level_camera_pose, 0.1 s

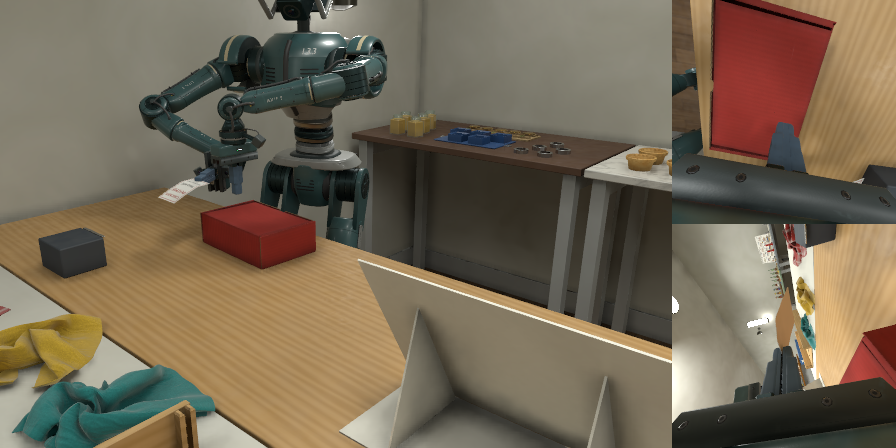R -360 410 1562, -30 4 -95, 3 100 4, 0. L -256 420 1512, 1 100 0, -73 1 -69, 0. Base. Camera 586, 0 32 95, 100 1 0
R410602641470504405503600504000 L436605628501600500427501431000 B500500500

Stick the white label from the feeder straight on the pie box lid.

R423600642469505405504600504000
